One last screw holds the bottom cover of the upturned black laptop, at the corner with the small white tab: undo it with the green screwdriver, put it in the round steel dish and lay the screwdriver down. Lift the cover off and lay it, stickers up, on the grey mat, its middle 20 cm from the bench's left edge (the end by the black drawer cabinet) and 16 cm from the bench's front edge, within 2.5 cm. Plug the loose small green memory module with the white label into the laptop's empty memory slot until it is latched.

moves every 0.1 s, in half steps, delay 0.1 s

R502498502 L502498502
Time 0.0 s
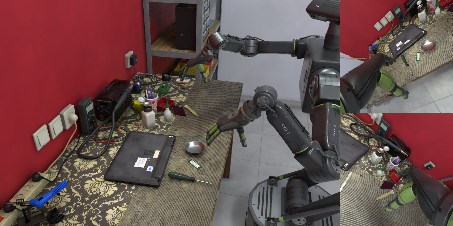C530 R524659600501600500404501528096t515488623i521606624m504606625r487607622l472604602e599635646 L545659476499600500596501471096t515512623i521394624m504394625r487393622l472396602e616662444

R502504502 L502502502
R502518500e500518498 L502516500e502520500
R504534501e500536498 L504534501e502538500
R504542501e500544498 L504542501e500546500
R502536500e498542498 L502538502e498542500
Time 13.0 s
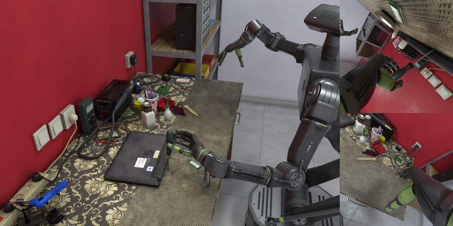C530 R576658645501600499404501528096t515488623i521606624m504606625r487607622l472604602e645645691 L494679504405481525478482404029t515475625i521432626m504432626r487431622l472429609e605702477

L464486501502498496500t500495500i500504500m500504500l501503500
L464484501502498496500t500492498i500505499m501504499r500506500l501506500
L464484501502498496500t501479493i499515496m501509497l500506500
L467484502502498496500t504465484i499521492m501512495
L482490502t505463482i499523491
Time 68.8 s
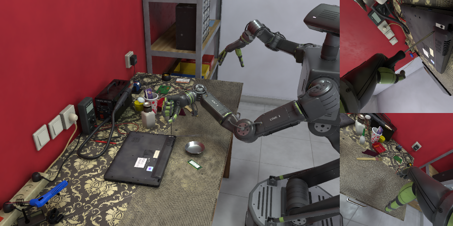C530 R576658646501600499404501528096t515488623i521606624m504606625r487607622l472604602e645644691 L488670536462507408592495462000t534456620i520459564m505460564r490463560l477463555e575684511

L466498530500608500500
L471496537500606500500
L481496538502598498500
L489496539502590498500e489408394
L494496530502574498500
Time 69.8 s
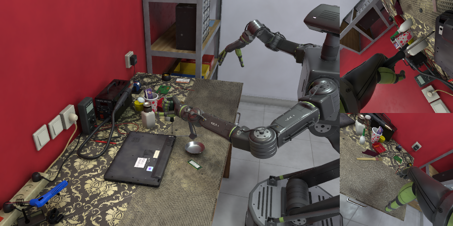C530 R576658646501600499404501528096t515488623i521606624m504606625r487607622l472604602e645645691 L479670557403506524476495403000t534456620i520459564m505460564r490463560l477463555e573650471

L504494515500544498500e476454531
L512498520500554498500e474472545
L515498524498560498500e467486566
L515494524498556500500e463500582
L512494516500534500500e479502558
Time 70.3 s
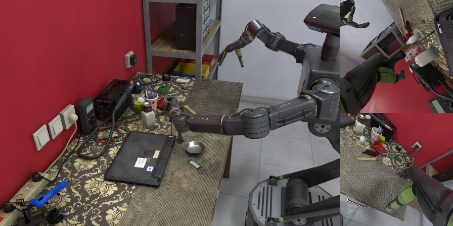C530 R576659646501600499404501528096t515488623i521606624m504606625r487607622l472604602e645645691 L482670564424507565435495425000t534456620i520459564m505460564r490463560l477463555e565643484

L507496507500512500500
hold
hold
L500504500
L500514500502500498500
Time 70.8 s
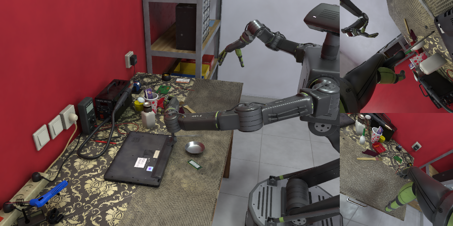C530 R576658646501600499404501528096t515488623i521606624m504606625r487607622l472604602e645644691 L483670565431507572427495432000t534456620i520459564m505460564r490463560l477463555e564643488

L500518500
L502516498
L502508498i500499500m501499500r500498498l501499500
Lr500497498l500498500
Li501498499
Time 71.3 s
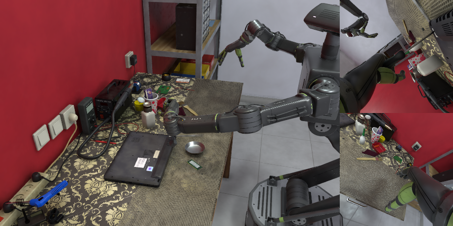C530 R576658646501600499404501528096t515488623i521606624m504606625r487607622l472604602e645644691 L483673565431507572427496432000t534456620i520458565m506460565r490463561l477463556e564645489

Li501497497r500497496l500497498
L502506498500498502500i501498496m500499498l501497497
L497508494500484502500i501498495m500499497r500498494l502498495
L492508487502468502500
L489510476502450502500i499500499m499500499r500499498l502501499
